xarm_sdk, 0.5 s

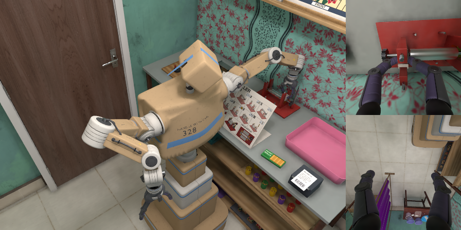R 274 -383 229, 0 0 -100, 0 100 0, 126, tips 0 -74 146, 0 74 147. L 84 782 105, 1 0 -100, -100 2 -1, 16, tips 0 16 145, 0 -17 146. Base. Camera 808 -680 1345, -58 43 -69, 60 80 -2
right.set_servo_cartesian([273.7, -382.7, 228.8, 180.0, -0.1, 180.0])
right.set_gripper_position(850)
right.move_thumb(0.0, -74.4, 146.1)
right.move_index(0.0, 73.6, 146.7)
left.set_servo_cartesian([83.8, 782.1, 104.8, -179.2, -0.1, -91.3])
left.set_gripper_position(107)
left.move_thumb(0.0, 15.9, 144.6)
left.move_index(0.0, -16.6, 145.7)
base.move(0.0, 0.0, 0.0)

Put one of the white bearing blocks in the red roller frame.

right.set_servo_cartesian([273.6, -382.9, 228.8, 180.0, 0.0, 180.0])
left.set_servo_cartesian([84.0, 781.7, 99.7, -179.2, -0.1, -91.3])
left.set_gripper_position(141)
left.move_thumb(0.0, 19.4, 144.7)
left.move_index(0.0, -20.0, 146.0)
base.move(0.1, 0.0, 0.0)
